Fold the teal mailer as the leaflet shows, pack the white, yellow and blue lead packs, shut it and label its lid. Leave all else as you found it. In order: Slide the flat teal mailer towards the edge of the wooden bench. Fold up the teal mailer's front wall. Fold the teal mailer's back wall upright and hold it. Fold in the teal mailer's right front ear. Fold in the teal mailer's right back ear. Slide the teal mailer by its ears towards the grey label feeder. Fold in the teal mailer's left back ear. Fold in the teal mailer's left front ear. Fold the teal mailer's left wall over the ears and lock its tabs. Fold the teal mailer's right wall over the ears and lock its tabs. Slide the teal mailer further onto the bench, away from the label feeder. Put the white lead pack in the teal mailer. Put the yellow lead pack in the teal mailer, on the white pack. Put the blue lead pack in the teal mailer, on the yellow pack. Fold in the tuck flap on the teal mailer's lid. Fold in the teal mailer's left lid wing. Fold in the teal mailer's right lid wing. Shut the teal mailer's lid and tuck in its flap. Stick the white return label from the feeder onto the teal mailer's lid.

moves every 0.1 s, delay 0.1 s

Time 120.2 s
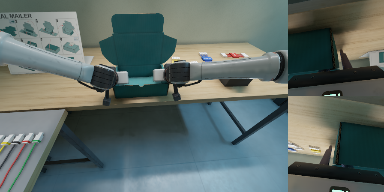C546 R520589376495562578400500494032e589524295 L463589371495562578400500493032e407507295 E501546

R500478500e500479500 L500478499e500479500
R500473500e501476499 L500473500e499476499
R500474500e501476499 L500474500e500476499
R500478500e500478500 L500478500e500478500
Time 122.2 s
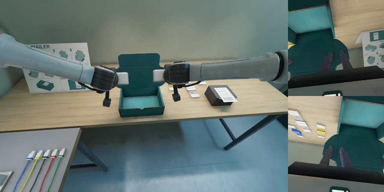C546 R520589376495562578400500494032e589524295 L463589371495562579400500494032e407508295 E501546

R505497482499500500540 L500495481499499499512
R512495467498501500540 L500491463497497497500
R523501474493502500540 L496490464493492490500
R533511491487503500540 L492495476488488484500
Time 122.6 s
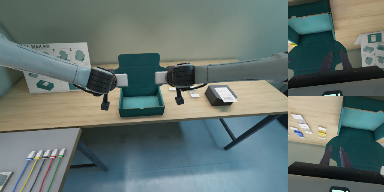C546 R522588369495563578400500494032e593523292 L463587363495563577400502492032e404506293 E501546

R538518500485504500537 L489498483486486482500
R539517501485505501500 L489497484485485481500
R539516501485505501500 L490496483485485481500e476500483
R539516501485505500500 L490496483486486481500e477501482
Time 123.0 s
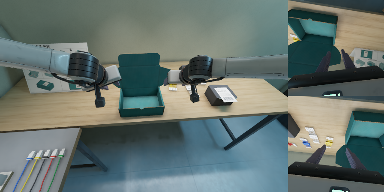C546 R538594367499577563400498500084e601522287 L459585354499578563408524469044e394505287 E501546

R540517500485504500500 L490496483486486481500
R539517500485504500500 L490495484486485482500
R539516500485505500500 L491495483486485482500
R539516500485505500500 L491495483486486481500
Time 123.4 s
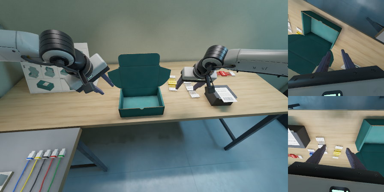C546 R555602367501590544400498507084e605523285 L454583347511588546427538444044e383507279 E501546

R539516500485504500500 L491495484486486481500
R535514500487504500500 L491494484485486482500
R521509500492503500500 L492494484485486482500
R507503500 L492494484486486481500
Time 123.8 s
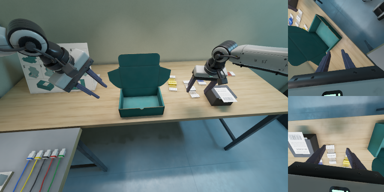C546 R572608367503597523401500514084e604527286 L450581339529591530453541422044e374513270 E501546

L491493484486485481500
L491492485486485482500
L492492485486486482500
L492492485486486481500
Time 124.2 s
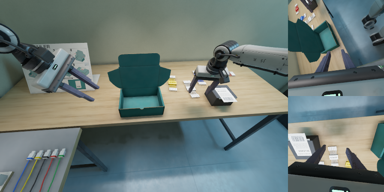C546 R574609367503598521401500515084e603528287 L446578333549585520484531406044e366520261 E501546

L491492486486486481500
L492492487487487483500
L495495492492492490500
L499498498497498497500
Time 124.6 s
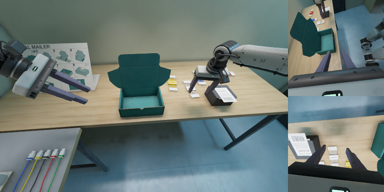C546 R574609367503598521401500515084e603528287 L443574326567572516511511401044e361527250 E501546

L500500500
hold
hold
hold
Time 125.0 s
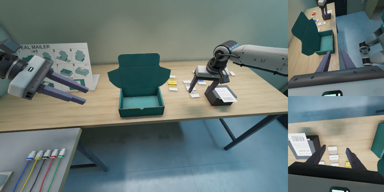C546 R574609367503598521401500515084e603528286 L442574326569571515513508401044e361527249 E501546

hold
R500500499
hold
R501500500
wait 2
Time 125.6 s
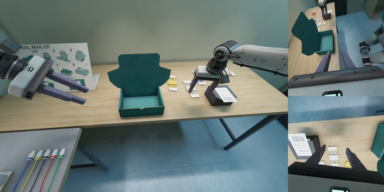C546 R574609367503598521401500515084e603528286 L442574326569571515513508401044e361527249 E501546

B504500500
B515500501
B529500503
B543500505
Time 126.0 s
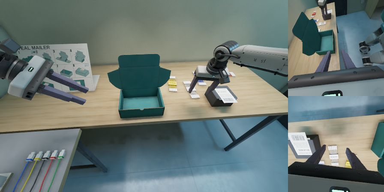C546 R574609367503598521401500515084e603528287 L442573326569571515513509401044e361528250 E501546

B552500506
B556500506
B554500505
B547501504
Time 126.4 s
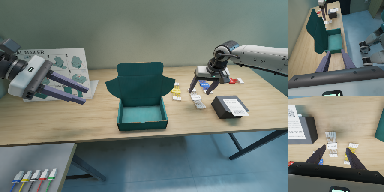C546 R574609367503598521401500515084e603528286 L442574326569571515513509401044e361527249 E501546

B536501504
B521500503
B507500501
hold
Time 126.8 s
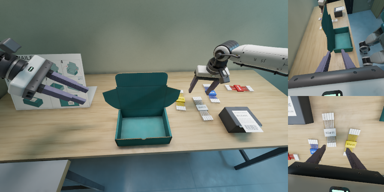C546 R574609367503598520401500515084e603527286 L442574325569571515513508401044e361527248 E501546

hold
hold
hold
hold
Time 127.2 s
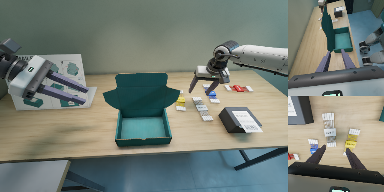C546 R574609367503598521401500515084e603528286 L442574326569571515513508401044e361527249 E501546

R507509489494495500497
R515519478489489501500
R519523475487487501500
R517523476488488500500
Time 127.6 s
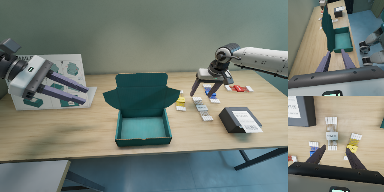C546 R577613362501599513400501507084e605530286 L442574326569571515513509401044e361527249 E501546

R511529484492492500500
R506534492496497500500
R502528497
R500517500
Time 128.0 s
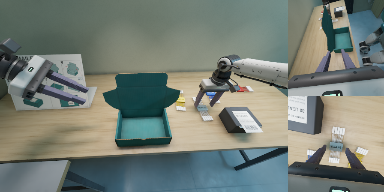C546 R582626355500600500400500494081e604536286 L442574326569571515513509401044e361527249 E501546

R500508500
hold
hold
R500499500500500500497
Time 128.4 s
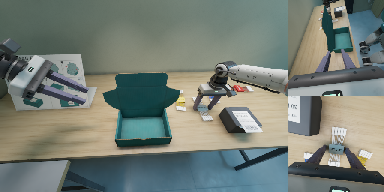C546 R582631354500600500400500494081e603538287 L442574326569571515513509401044e361527249 E501546

hold
hold
hold
R500500501500500500497
hold
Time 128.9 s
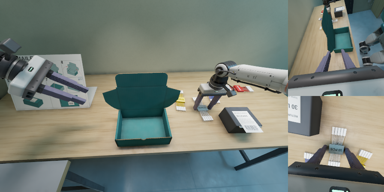C546 R582631354500600500400500494078e603538287 L442574326569571515513509401044e361527249 E501546

R499500500500500500497
hold
R500500500500500500497
hold
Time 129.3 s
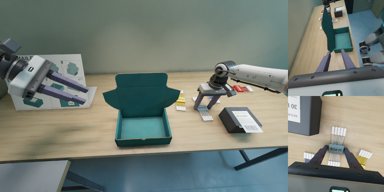C546 R582631355500600500400500494072e603538287 L442574326569571515513509401044e361527249 E501546

R500500500500500500497
hold
R500500500500500500497
hold
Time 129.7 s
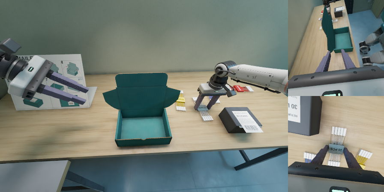C546 R582631355500600500400500494066e603538287 L442574326569571515513509401044e361527249 E501546

R500500500500500500497
hold
R500500500500500500497
hold
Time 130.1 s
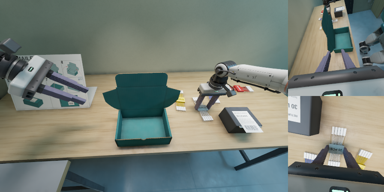C546 R582631355500600500400500494060e603538287 L442574326569571515513509401044e361527249 E501546

R500500500500500500497
hold
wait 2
R499482498
R495465495500501500500
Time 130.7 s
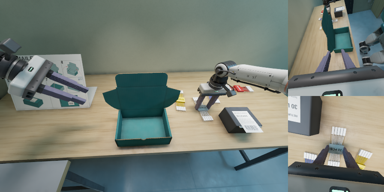C546 R582630354500600500400500494057e603538287 L442574326569571515513508401044e361527249 E501546

R486465486500508500500
R478475475500515500500
R473480469499518500500e511482489
R470481467499519500500
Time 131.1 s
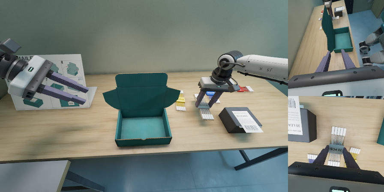C546 R575616347500600501400500510057e608531282 L442574326569571515513508401044e361527249 E501546

R469482467499519500500
R470482467499519501500
R470482467499519501500
R470482467499519500500
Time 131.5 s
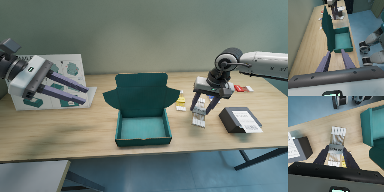C546 R562608332500600500407500538057e611525279 L442574326569571515513508401044e361527249 E501546

R470482467499519500500
R469483467500519501500
R469485470500519501500e492486504
R469487475499518500500
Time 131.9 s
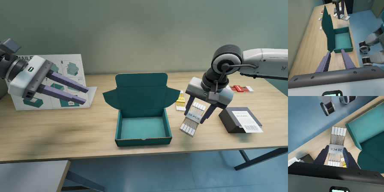C546 R548600318500600501422500562057e611520278 L442574326569571515513508401044e361527249 E501546

R467491482499518500500
R466496488499517501500
R466501495499516501500
R466505500500516500500
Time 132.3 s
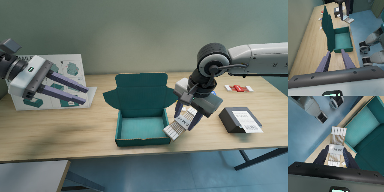C546 R534597311500600500441500581057e604515284 L442574326569571515513509401044e361527249 E501546

R465506504500516500500
R464507506500515501500e467499518
R464508506500515501500
R465508506500516501500
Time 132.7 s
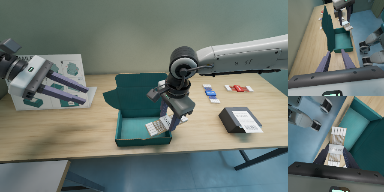C546 R518600313501600500462501592057e590515292 L442574326569571515513509401044e361527249 E501546

R465508506500516501500
R465507506501515500500
R464507506501515500500
R467507506501514501500
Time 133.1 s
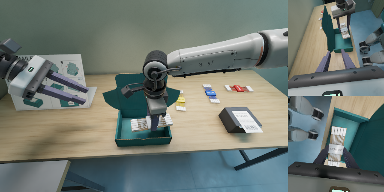C546 R502604315501600500485500599057e575517298 L442574326569571515513509401044e361527249 E501546

R480504504500509501500
hold
R500500500
hold
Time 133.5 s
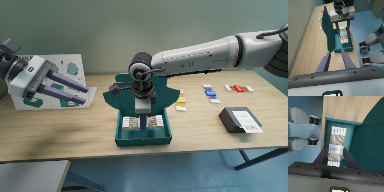C546 R495605317500600499496501600057e566518301 L442574326569571515513509401044e361527249 E501546

R500503500
R500519500
R501537500e496515503
R501545500
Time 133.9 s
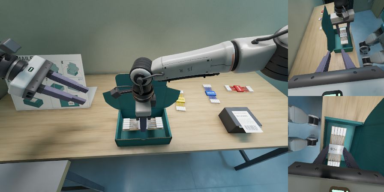C546 R495611317500600499496501600057e566520301 L442574326569571515513509401044e361527249 E501546

R500543500501499500500
R500531499
R500518500
R500511500
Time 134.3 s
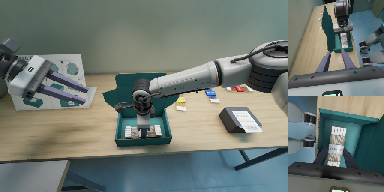C546 R496627317500600500495500600057e563529302 L442574326569571515513509401044e361527249 E501546

R500507500500500500509
R500504500
hold
hold
